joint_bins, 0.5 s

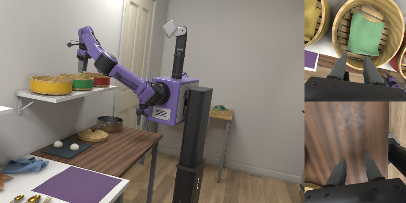R joints 113 65 44 128 -77 -76 -18, 379 -255 906, 0 0 -100, -99 -17 0, 44. L joints 130 45 78 79 -21 -126 -81, 541 253 1293, 14 -10 -98, 30 -94 14, 41. Torso joints 813. Base. Camera -567 1549 1457, 43 -88 -18, -88 -45 11

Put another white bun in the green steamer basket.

128 128 128 128 128 128 128 120 153 141 133 211 123 147 173 133 128 128 128 128
